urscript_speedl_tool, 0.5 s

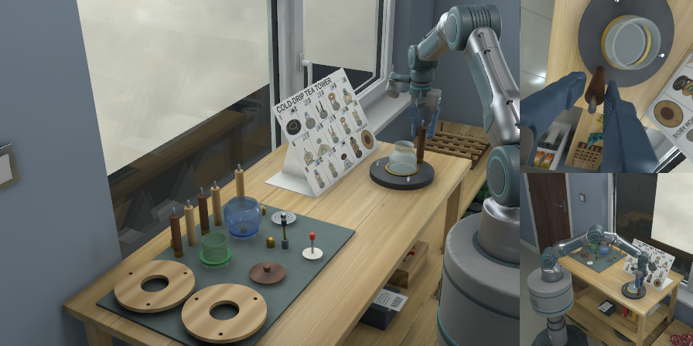R 461 824 1816, 0 100 0, -88 0 48, 31. Base. Camera 946, -2 46 89, 100 4 0

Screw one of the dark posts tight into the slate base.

speedl(in_tool([0.024, -0.014, 0.000, 0.00, 0.00, -2.09]), a=5)
rq_move(168)
set_base([0.000, 0.000, 0.000])
